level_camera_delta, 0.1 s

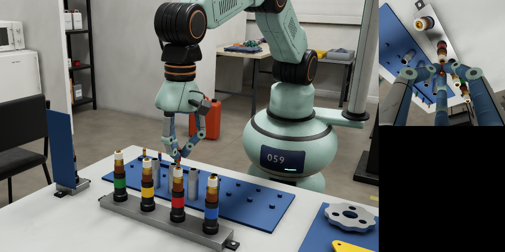R -15 290 705, 0 100 0, -100 0 0, 5, tips 0 -10 146, 9 5 146, -9 5 146. Base. Camera 469, 1 32 95, 100 -2 0

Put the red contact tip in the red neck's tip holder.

R500506500500500500495t500509495i488494493m513494492 B500500500
